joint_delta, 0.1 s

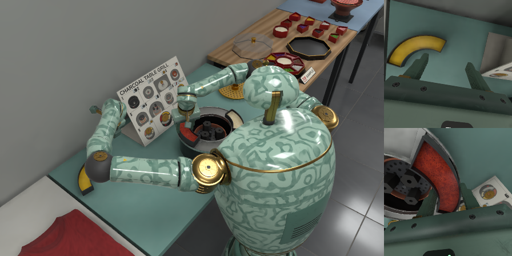R joints 118 -8 -103 81 -112 96 -111, 487 100 134, 19 -5 -98, 19 98 -1, 50. L joints 124 66 -113 102 -127 85 32, 576 411 147, 38 13 -92, 33 -94 0, 81. Torso joints 235. Base. Camera -487 624 1130, 64 -37 -67, -50 -87 0

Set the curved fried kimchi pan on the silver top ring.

R494498496500497495505490 L500500500501500500500500 B500500500
